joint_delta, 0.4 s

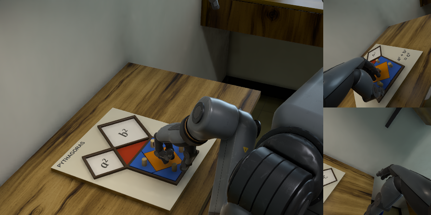R joints 71 89 -38 123 85 -85 53, 542 -247 1122, 0 0 -100, 100 0 0, 96, tips 17 -13 122, 29 106 124, 6 107 125, -18 107 121. L joints 6 13 -53 139 -18 -105 43, 387 27 851, 4 -1 -100, -99 10 -4, 29, tips 17 -24 123, 26 -70 125, 6 -70 124, -13 -40 67. Torso joints 552. Camera -128 715 1582, 52 -64 -56, -78 -63 0

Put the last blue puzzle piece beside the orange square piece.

R499502500501500502500500 L555482523524551436471552t500528500i503474500m500473500r500500500
